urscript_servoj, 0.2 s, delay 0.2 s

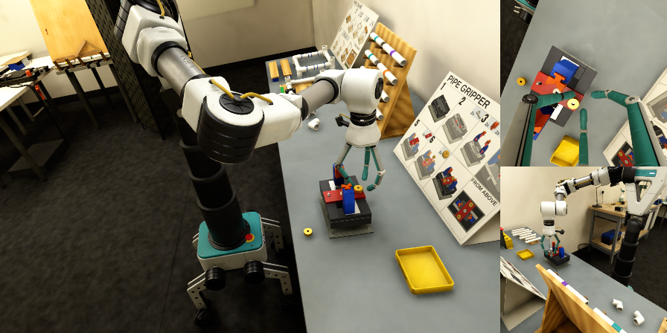R joints 52 62 -75 112 66 -79 52, 488 -329 99, 0 0 -100, 100 -3 0, 37, tips 0 -26 199, 21 12 199, -22 12 199. Torso joints 469. Base. Camera 251 -1018 740, -7 80 -59, 98 -6 -19
servoj([0.9023, 1.0738, -1.3134, 1.9521, 1.1436, -1.3788, 0.9153])
rq_move(200)
set_thumb([0.000, -0.026, 0.199])
set_index([0.021, 0.012, 0.199])
set_middle([-0.022, 0.012, 0.199])
set_torso([0.469])
set_base([0.000, 0.000, 0.0000])

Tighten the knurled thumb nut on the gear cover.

servoj([0.8746, 1.1332, -1.3085, 1.9826, 1.1492, -1.3459, 0.8802])
rq_move(223)
set_thumb([0.000, -0.015, 0.197])
set_index([0.010, 0.005, 0.196])
set_middle([-0.009, 0.005, 0.196])
set_base([0.000, 0.001, 0.0008])
